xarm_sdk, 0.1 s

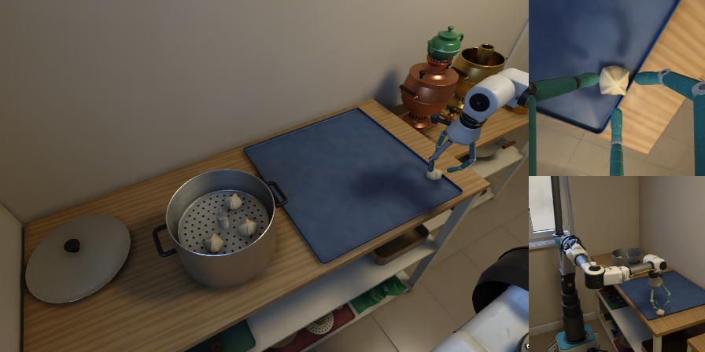R 430 -565 63, 15 -10 -98, -7 -99 9, 50, tips 0 -31 200, 27 16 199, -28 16 200. Base. Camera 72 262 799, 61 -33 -72, -51 -86 -4
arm.set_servo_cartesian([430.1, -564.7, 63.4, 174.6, -9.0, -3.4])
arm.set_gripper_position(244)
arm.move_thumb(0.0, -31.5, 199.7)
arm.move_index(27.2, 15.8, 199.5)
arm.move_middle(-27.6, 15.6, 199.8)
base.move(0.0, 0.0, 0.0)

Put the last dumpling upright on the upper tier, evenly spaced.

arm.set_servo_cartesian([432.1, -566.6, 40.2, 181.6, -3.1, -4.1])
arm.set_gripper_position(247)
arm.move_thumb(0.0, -31.4, 199.8)
arm.move_index(27.5, 16.1, 199.6)
arm.move_middle(-28.1, 15.8, 199.9)
base.move(0.1, 0.0, 0.0)
